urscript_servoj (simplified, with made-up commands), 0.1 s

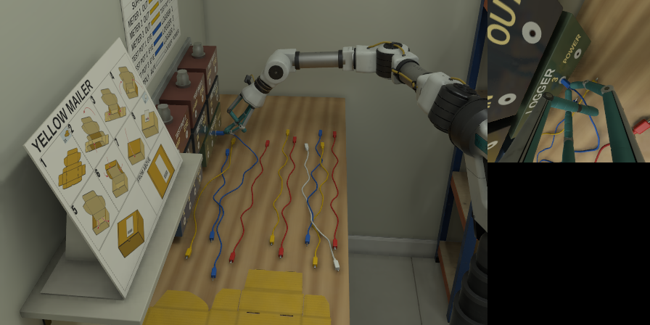R joints 117 99 -113 74 -90 48 -3, 535 -779 65, 57 -23 -79, -73 30 -62, 34, tips 0 53 154, 9 5 199, -7 3 196. Torso joints 258. Base. Camera 891 946 1038, -20 -82 -53, -97 25 -3
servoj([2.0333, 1.7279, -1.9643, 1.2839, -1.5746, 0.8350, -0.0573])
rq_move(205)
set_thumb([0.000, 0.053, 0.154])
set_index([0.009, 0.005, 0.199])
set_middle([-0.007, 0.003, 0.196])
set_torso([0.258])
set_base([0.000, 0.000, 0.0000])

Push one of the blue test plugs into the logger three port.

servoj([2.0338, 1.7771, -1.8580, 1.3897, -1.7134, 0.9441, 0.1229])
rq_move(203)
set_thumb([0.000, 0.053, 0.155])
set_index([0.008, 0.005, 0.199])
set_middle([-0.008, 0.004, 0.199])
set_base([0.000, 0.000, 0.0001])
